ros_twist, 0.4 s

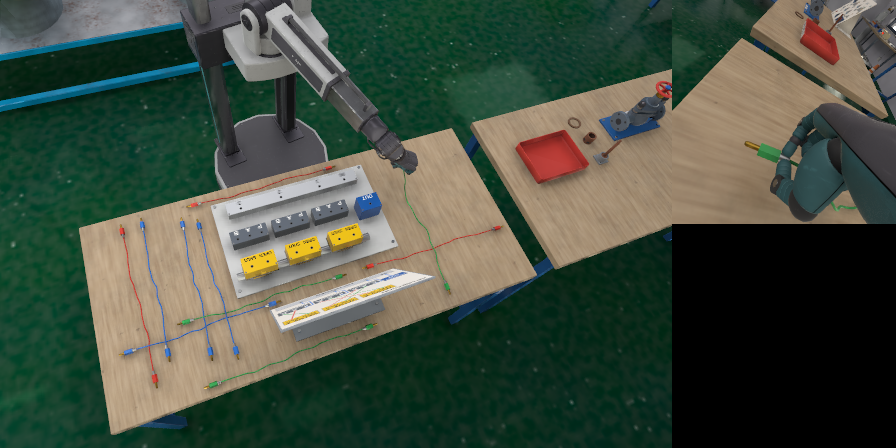R 643 248 874, -10 -3 -99, 38 92 -7, 0, tips 17 39 104, 19 57 103, 7 33 72, -8 29 65, -17 31 58. Base. Camera 1253 -544 2276, -33 29 -90, 50 86 9

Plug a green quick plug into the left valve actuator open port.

twist: {linear: {x: 0.075, y: -0.100, z: 0.086}, angular: {x: -0.38, y: -0.74, z: -0.40}}
gripper: {position: 0.000}
thumb: {thumb_x: 0.003, thumb_y: 0.008, thumb_z: -0.004}
index: {index_x: 0.003, index_y: -0.010, index_z: -0.005}
middle: {middle_x: 0.000, middle_y: 0.000, middle_z: -0.005}
ring: {ring_x: -0.002, ring_y: 0.001, ring_z: -0.003}
little: {little_x: 0.001, little_y: 0.000, little_z: -0.002}
cmd_vel: {linear: {x: 0.000, y: 0.000}, angular: {z: 0.000}}
